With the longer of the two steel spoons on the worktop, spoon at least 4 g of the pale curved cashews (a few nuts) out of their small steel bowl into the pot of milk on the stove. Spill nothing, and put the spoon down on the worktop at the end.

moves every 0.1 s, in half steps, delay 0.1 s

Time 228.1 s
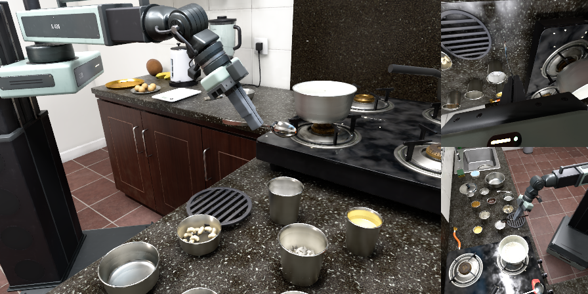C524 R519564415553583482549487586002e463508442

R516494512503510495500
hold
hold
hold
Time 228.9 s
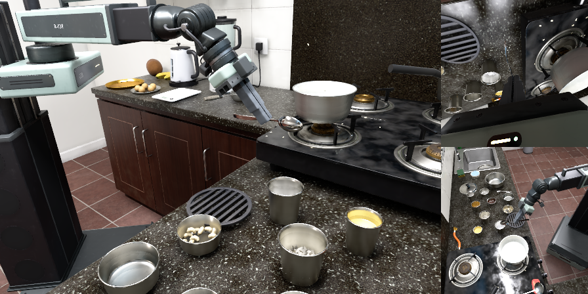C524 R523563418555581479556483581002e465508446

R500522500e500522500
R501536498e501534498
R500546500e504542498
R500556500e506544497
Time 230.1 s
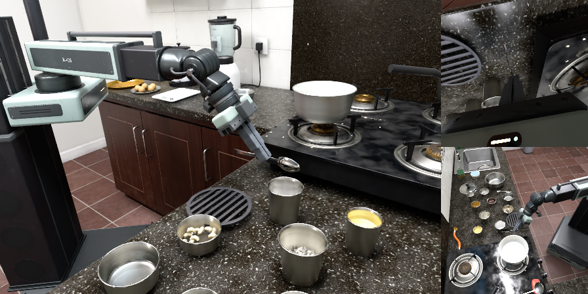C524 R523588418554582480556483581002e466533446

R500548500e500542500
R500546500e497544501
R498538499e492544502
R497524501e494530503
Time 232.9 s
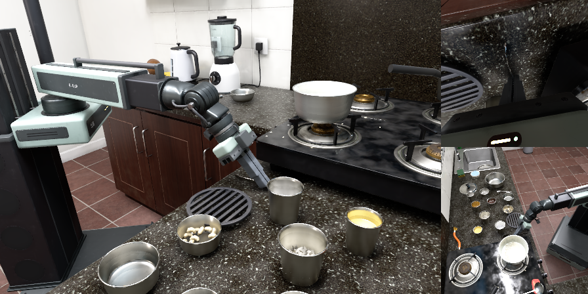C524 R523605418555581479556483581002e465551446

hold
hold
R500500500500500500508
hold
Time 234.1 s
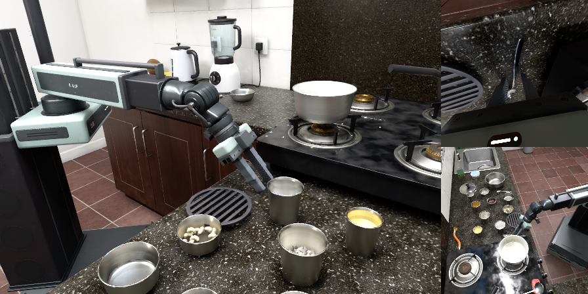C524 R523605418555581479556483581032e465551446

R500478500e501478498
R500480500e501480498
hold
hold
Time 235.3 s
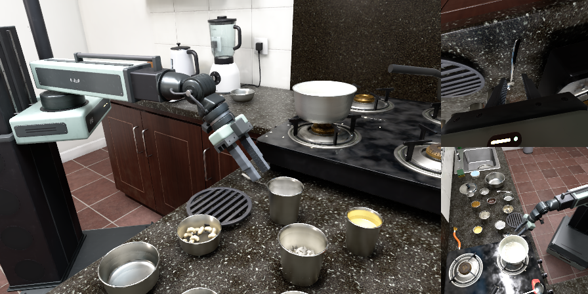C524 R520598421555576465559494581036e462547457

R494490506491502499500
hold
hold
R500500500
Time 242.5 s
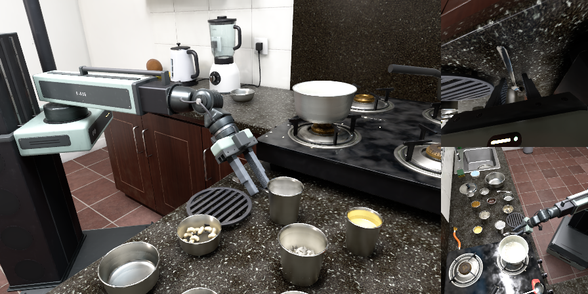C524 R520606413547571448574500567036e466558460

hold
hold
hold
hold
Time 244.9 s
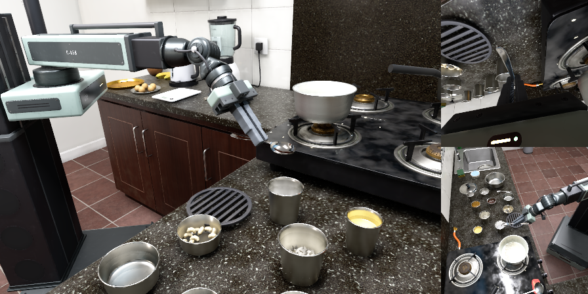C524 R520573413548570447574500567006e465526461

R500474500e502470497
hold
hold
hold
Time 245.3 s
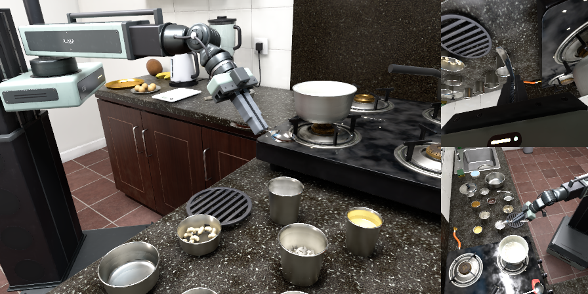C524 R520567413547571448574500567006e466519460

hold
hold
R500506500e500506500
R500518500e500518500
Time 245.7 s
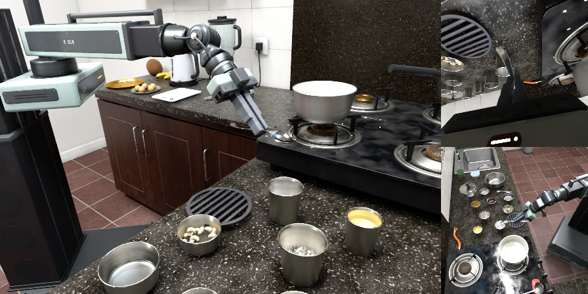C524 R520567413547571448574500567006e466519460

R500532500e500532500
R500544500e501540498
R500554500e505544496
R500556500e506544494
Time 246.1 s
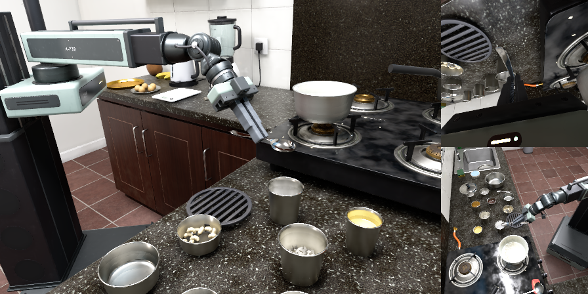C524 R520573413547571448574500567006e466526460

R500554500e502544497
R498550499e501544498
R498548499e500542500
R500550500e500544500
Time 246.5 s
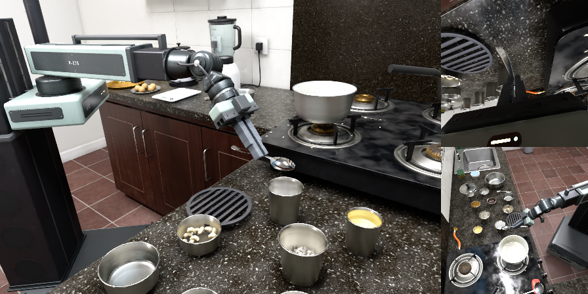C524 R520584413546572449574500567006e467536460

R500550500e503544499
R500548500e500544500
R500548500e500542500
R500548500e500544500
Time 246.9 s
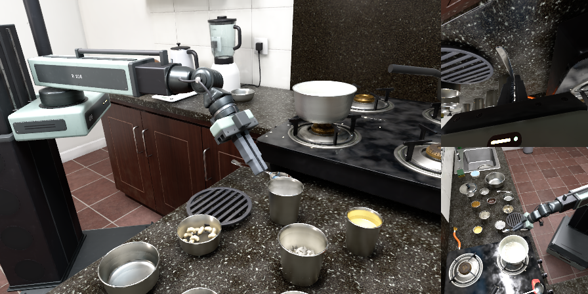C524 R520594413546572449574500567006e467546460

R500542500e498544503
R500530500e495536504
hold
hold
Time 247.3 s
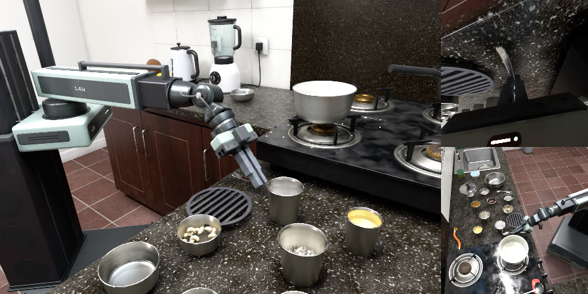C524 R520603413547571448574500567006e466555460

hold
hold
hold
hold
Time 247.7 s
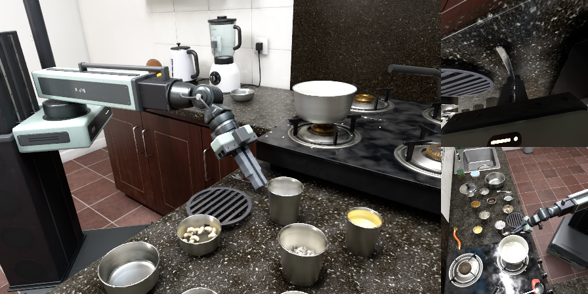C524 R520603413547571448574500567006e466555460

R500502500
R500504500
R500504500
R499506502
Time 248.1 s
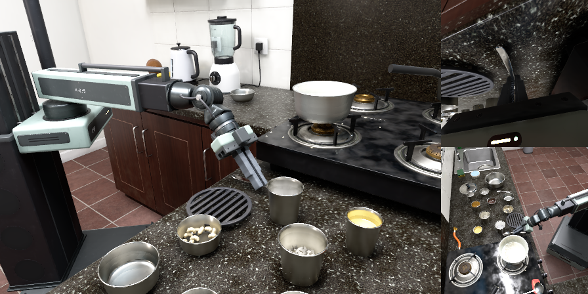C524 R520603413547571448574500567006e466556460

R499508502
R500508500
R500508500
R500508500
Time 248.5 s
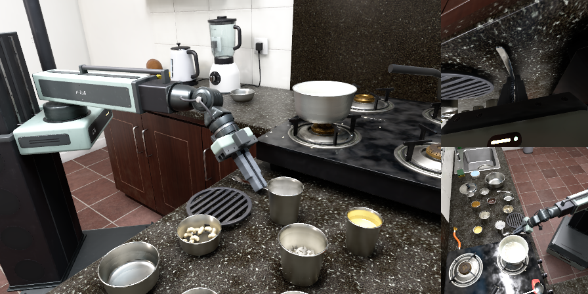C524 R520605413547571448574500567006e466557460

R500508500
R500500500e500500500
hold
hold
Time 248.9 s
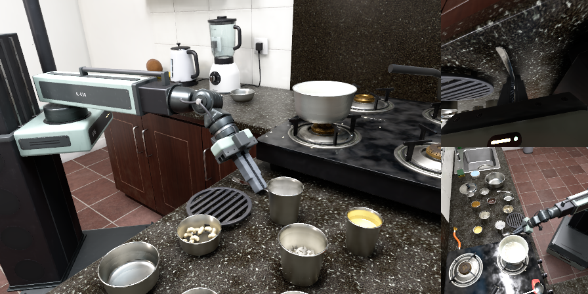C524 R520606413548571448574500567006e466559461

hold
hold
R500500500500500500532
hold
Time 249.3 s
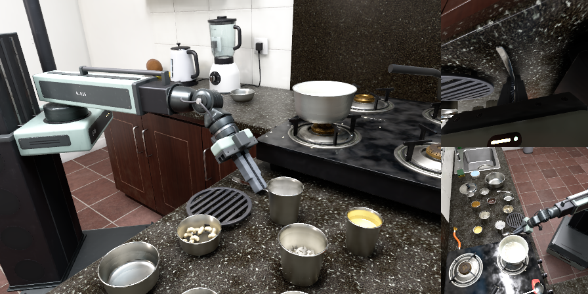C524 R520606413547571448574500567006e466558460

hold
hold
hold
hold
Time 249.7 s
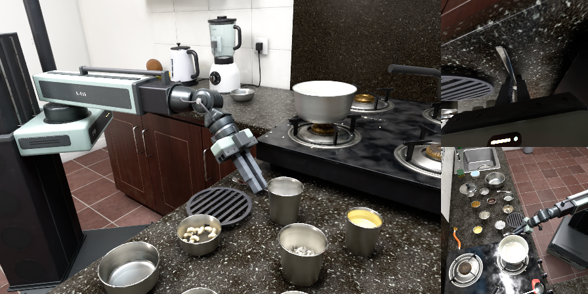C524 R520606413547571448574500567027e466558460

hold
hold
hold
hold
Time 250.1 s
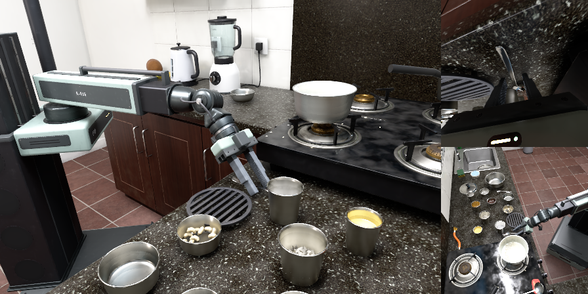C524 R520606413547571448574500567038e466558460

hold
hold
hold
hold
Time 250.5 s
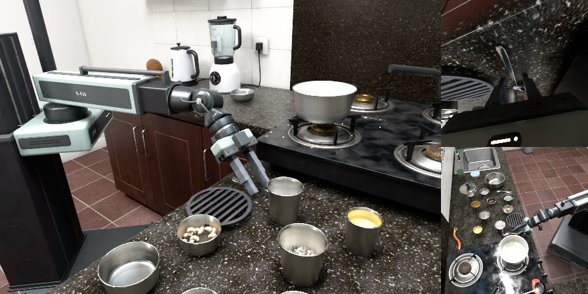C524 R520606413547571448574500567038e466558460

R502500504500496500500
R506500506500492500500
R504498505
hold
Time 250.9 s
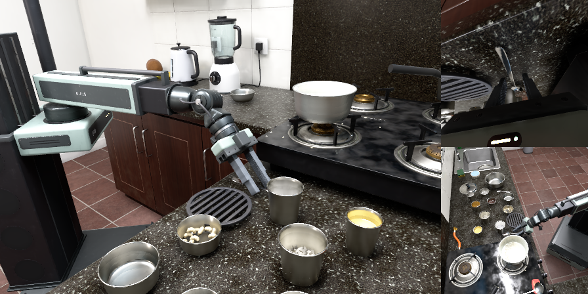C524 R520606414549571449572500570038e466558460

hold
R500500500500500500462
hold
hold
hold
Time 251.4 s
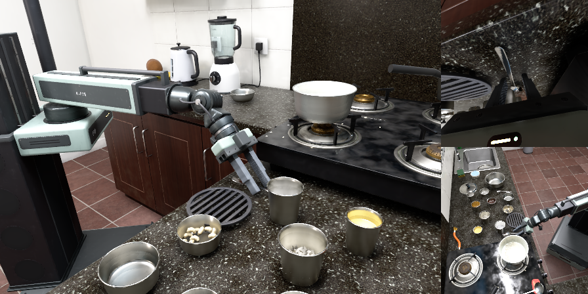C524 R520606414549571449572500570020e466558460

hold
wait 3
R500496500
R500488500e501488498
R500476500e501476498
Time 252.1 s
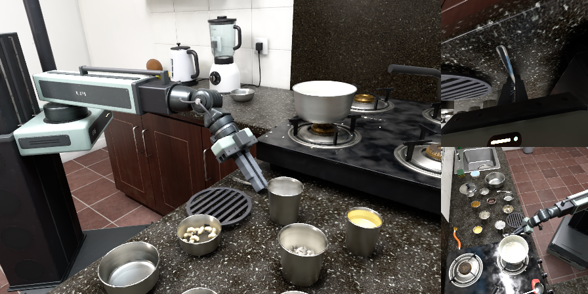C524 R521605414549571449572500570006e466558460

R500462500e500466500
R500450500e499458502
R500442500e495456504
R500444500e495456504
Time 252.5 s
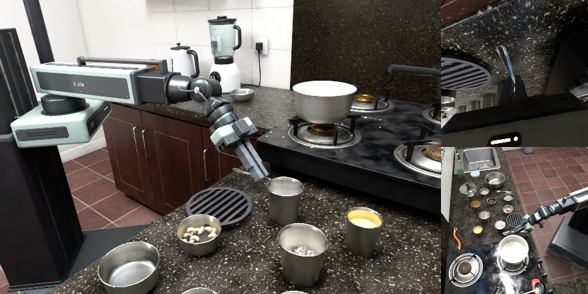C524 R521597414550570449572500570006e465551460

R500446500e496456502
R500450500e500456500
R500450500e500458500
R500450500e500456500
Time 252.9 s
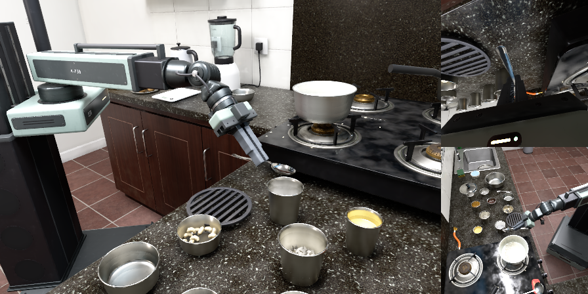C524 R521586414550570448572500570006e465541461

R500450500e500458500
R500452500e500456500
R500450500e500456500
R500448500e499456502
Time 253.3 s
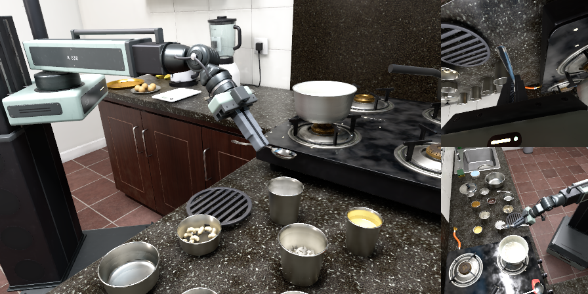C524 R521576414550570449572500570006e465531461

R500452500e500456500
R500460500e505456496
R500474500e505468496
hold
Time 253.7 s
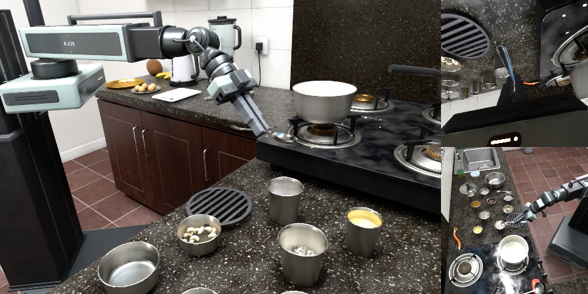C524 R521567414549571449572500570006e465521460

R500498500
hold
hold
R485498489500494500500
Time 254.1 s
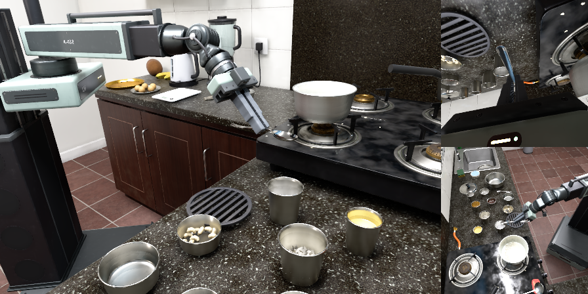C524 R521567414549571449572500570006e465519460

R467498477497484501500
R446496462497476501500
R432496454497470501500
R428496449496468502500
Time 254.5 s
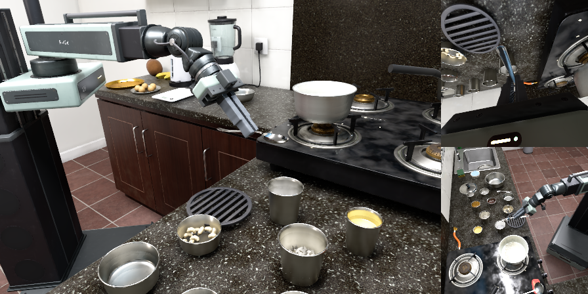C524 R512566408556570456561501579006e457519454

R430498446496466502500
R433500445494466503500
R434500446494468503500
R436502447495468501500
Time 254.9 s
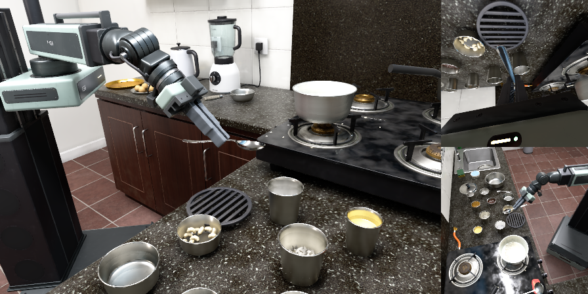C524 R496566396564570469539505592006e438519438

R437504445495466504500
R438504443495466504500
R440504444495466504500
R442506444495466504500
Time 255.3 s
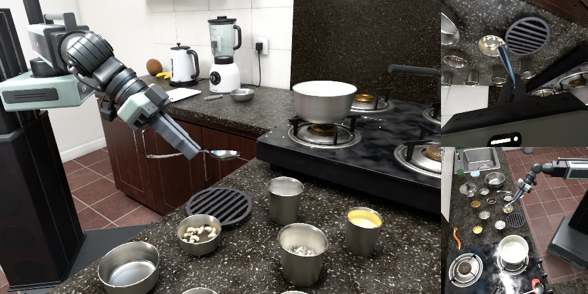C524 R483567384569571484514508599006e425519419

R443508442495466504500
R445508443497468505500
R448508447497468505500
R458508457495474504500
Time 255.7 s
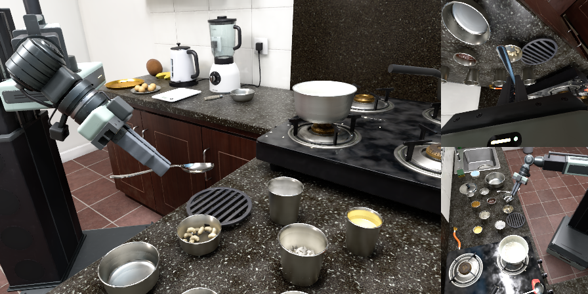C524 R470568372568573500489511599006e415519398

R471506470498482503500
R486504485499490502500
hold
hold
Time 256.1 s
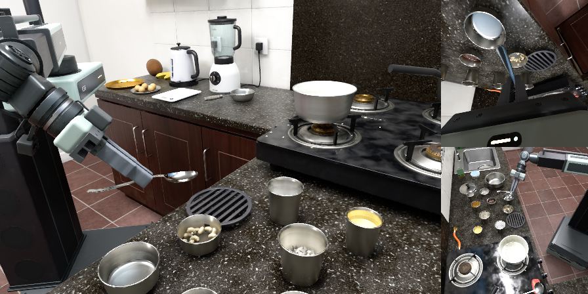C524 R465569366566574507476512596006e411519385

R500500500
R501500498500500500500
R502504497496494502500
R502510492493488505500
